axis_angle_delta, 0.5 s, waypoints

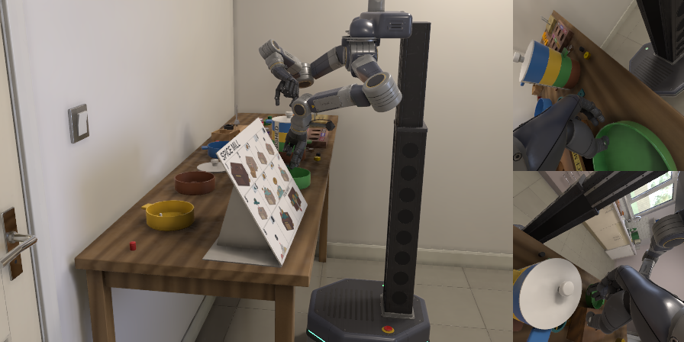R 360 43 233, 16 42 -89, -93 36 0, 27, tips 15 17 124, 15 76 126, 6 43 74, -10 40 66, -21 39 59. L 298 271 51, 27 24 -93, 0 97 24, 26, tips 15 -26 124, 23 -66 126, 6 -67 126, -10 -40 66, -21 -39 60. Base. Camera 87 2171 596, 17 -94 -28, -98 -18 0

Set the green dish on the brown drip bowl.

right position: 0.0 0.0 0.0; gripper: 2.8; thumb: 0.0 0.0 0.0; index: 0.0 0.0 0.0; middle: 0.0 0.0 0.0; ring: 0.0 0.0 -0.1; little: 0.0 0.0 0.0
left position: 0.0 0.1 -2.0; rotation: -0.61 -0.78 0.08 0.1; gripper: 0.7; thumb: 0.0 -0.8 0.0; index: 0.0 1.2 0.0; middle: 0.0 1.1 0.0; ring: 0.0 0.0 0.0; little: 0.0 0.0 0.0
